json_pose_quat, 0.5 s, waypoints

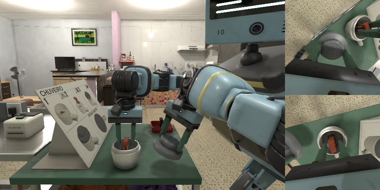R 590 4 83, 0 -1 -100, 98 -18 1, 36. L 448 60 100, 33 -11 -94, 47 -84 27, 67. Base. Camera 636 539 341, -19 -97 -18, -98 19 0
{"right": {"position": [0.590, 0.004, 0.083], "rotation": [0.006, 0.768, 0.640, -0.002], "gripper": 0.036}, "left": {"position": [0.448, 0.060, 0.100], "rotation": [0.100, 0.948, 0.264, 0.145], "gripper": 0.067}, "base": [0.000, 0.000, 0.000]}

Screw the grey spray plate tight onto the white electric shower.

{"right": {"position": [0.589, 0.000, 0.103], "rotation": [0.006, 0.766, 0.643, -0.003], "gripper": 0.046}, "left": {"position": [0.447, 0.061, 0.100], "rotation": [0.097, 0.949, 0.264, 0.142], "gripper": 0.057}}
